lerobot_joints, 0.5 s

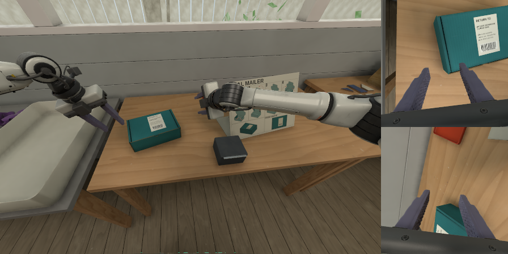R joints 87 30 -95 96 -137 52 -27, 651 -42 983, 72 28 -64, -59 -23 -77, 60. L joints 105 63 -105 97 -82 72 -127, 522 317 978, 22 -17 -96, 33 -92 24, 60. Torso joints 378. Base. Head 0 46. Camera 150 0 1348, 70 0 -72, 0 -100 0
{"right_j1.pos": 86.7, "right_j2.pos": 30.1, "right_j3.pos": -95.4, "right_j4.pos": 95.8, "right_j5.pos": -137.0, "right_j6.pos": 51.5, "right_j7.pos": -27.4, "right_grip.pos": 47, "left_j1.pos": 104.5, "left_j2.pos": 63.0, "left_j3.pos": -104.6, "left_j4.pos": 97.0, "left_j5.pos": -82.1, "left_j6.pos": 71.7, "left_j7.pos": -126.6, "left_grip.pos": 47, "t1.pos": 377.6, "forward.pos": 0.0, "left.pos": 0.0, "turn_left.pos": 0.0, "pan.pos": 0.0, "tilt.pos": 45.9}

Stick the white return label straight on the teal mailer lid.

{"right_j1.pos": 86.6, "right_j2.pos": 30.0, "right_j3.pos": -95.4, "right_j4.pos": 95.8, "right_j5.pos": -137.2, "right_j6.pos": 51.7, "right_j7.pos": -27.1, "right_grip.pos": 47, "left_j1.pos": 105.8, "left_j2.pos": 64.8, "left_j3.pos": -104.3, "left_j4.pos": 97.9, "left_j5.pos": -82.5, "left_j6.pos": 74.7, "left_j7.pos": -127.2, "left_grip.pos": 47, "t1.pos": 377.6, "forward.pos": 0.0, "left.pos": 0.0, "turn_left.pos": 0.0, "pan.pos": -0.2, "tilt.pos": 45.9}
